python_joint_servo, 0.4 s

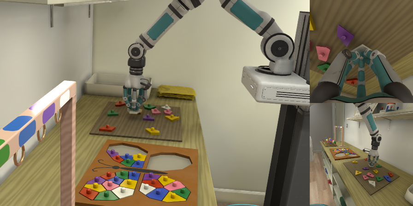R joints 5 46 93 1 40 9, 634 -51 824, 0 1 -100, 97 -26 0, 8, tips 0 -12 146, 12 -4 147, 7 10 146, -7 10 146, -12 -3 147. Torso joints 677. Base. Camera 493 1521 1313, 3 -96 -28, -100 -5 7
arm.servo_j([0.091, 0.809, 1.628, 0.012, 0.702, 0.158])
arm.gripper.move(0.008)
arm.move_thumb(0.000, -0.012, 0.146)
arm.move_index(0.012, -0.004, 0.147)
arm.move_middle(0.007, 0.010, 0.146)
arm.move_ring(-0.007, 0.010, 0.146)
arm.move_little(-0.012, -0.003, 0.147)
torso.move(0.677)
base.move(0.000, 0.000, 0.000)

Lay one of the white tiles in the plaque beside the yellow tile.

arm.servo_j([-0.070, 0.735, 1.699, 0.005, 0.700, 0.579])
arm.gripper.move(0.000)
arm.move_thumb(0.000, 0.000, 0.139)
arm.move_index(-0.007, 0.002, 0.135)
arm.move_middle(-0.004, -0.005, 0.134)
arm.move_ring(0.004, -0.006, 0.134)
arm.move_little(0.006, 0.003, 0.135)
